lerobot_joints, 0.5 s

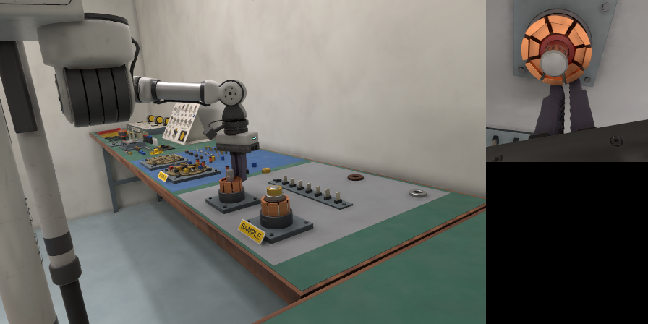R joints -95 93 96 128 91 83 119, 564 194 63, 0 0 -100, -46 89 0, 8. Torso joints 614. Base. Camera 224 -599 305, 40 89 -23, 90 -42 -8
{"j1.pos": -94.7, "j2.pos": 92.9, "j3.pos": 96.1, "j4.pos": 128.0, "j5.pos": 91.3, "j6.pos": 83.3, "j7.pos": 119.1, "grip.pos": 7, "t1.pos": 613.7, "forward.pos": 0.0, "left.pos": 0.0, "turn_left.pos": 0.0}

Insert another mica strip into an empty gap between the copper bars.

{"j1.pos": -94.8, "j2.pos": 93.5, "j3.pos": 95.1, "j4.pos": 128.1, "j5.pos": 90.4, "j6.pos": 83.6, "j7.pos": 119.2, "grip.pos": 11, "t1.pos": 613.7, "forward.pos": -0.1, "left.pos": 0.0, "turn_left.pos": 0.0}
